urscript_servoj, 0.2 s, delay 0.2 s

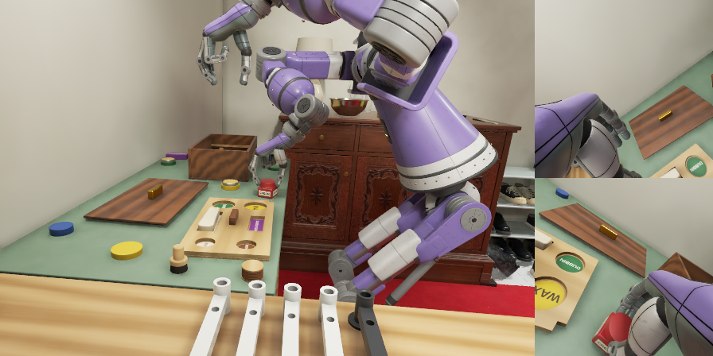R joints 123 -7 -115 117 53 -94 139, 361 104 804, 0 1 -100, 99 -15 0, 36, tips 16 21 124, 24 70 125, 7 72 125, -10 43 55. L joints 143 82 -82 127 85 -85 44, 441 298 1072, 0 0 -100, -100 2 0, 45, tips 15 -9 125, 21 -71 127, 4 -67 126, -10 -40 66. Torso joints 359. Base. Camera 285 1036 1072, 8 -96 -27, -100 -9 4
servoj([2.1405, -0.1230, -2.0092, 2.0369, 0.9246, -1.6384, 2.4254]) # right
rq_move(161) # right
set_thumb([0.016, 0.021, 0.124]) # right
set_index([0.024, 0.070, 0.125]) # right
set_middle([0.007, 0.072, 0.125]) # right
set_ring([-0.010, 0.043, 0.055]) # right
servoj([2.4919, 1.4285, -1.4235, 2.2122, 1.4795, -1.4882, 0.7654]) # left
rq_move(136) # left
set_thumb([0.015, -0.009, 0.125]) # left
set_index([0.021, -0.071, 0.127]) # left
set_middle([0.004, -0.067, 0.126]) # left
set_ring([-0.010, -0.040, 0.066]) # left
set_torso([0.359])
set_base([0.000, 0.000, 0.0000])

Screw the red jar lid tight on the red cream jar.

servoj([1.8843, -0.1718, -1.8234, 1.8197, 1.0075, -2.0125, 2.6635]) # right
rq_move(201) # right
set_thumb([0.018, 0.038, 0.120]) # right
set_index([0.023, 0.062, 0.123]) # right
set_middle([0.006, 0.064, 0.123]) # right
servoj([2.4898, 1.4288, -1.4254, 2.2129, 1.4778, -1.4858, 0.7659]) # left
rq_move(137) # left
set_thumb([0.015, -0.009, 0.124]) # left
set_torso([0.360])
